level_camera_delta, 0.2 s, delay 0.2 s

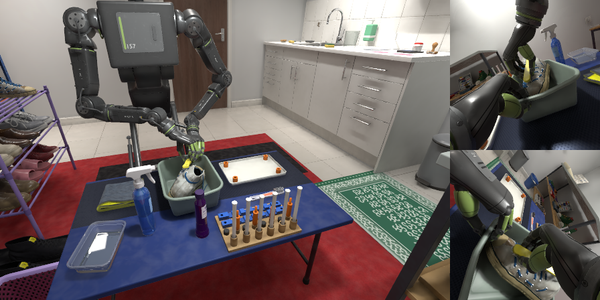R -157 498 854, 9 96 -26, 99 -6 9, 16, tips 11 31 124, 20 62 125, 5 63 124, -12 63 121, -27 60 109. L -165 536 938, -7 82 -57, -37 51 78, 0, tips 16 -41 123, 22 -54 125, 5 -57 125, -12 -60 121, -27 -75 109. Base. Camera 631, 0 47 88, 100 0 0

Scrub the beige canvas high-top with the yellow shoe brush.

R499496469500500500485t508541479i500476489m500488495r500495498l500499500 L500500500500499500499t504478490i499513494m500509495r500502499l499502500 B500500500
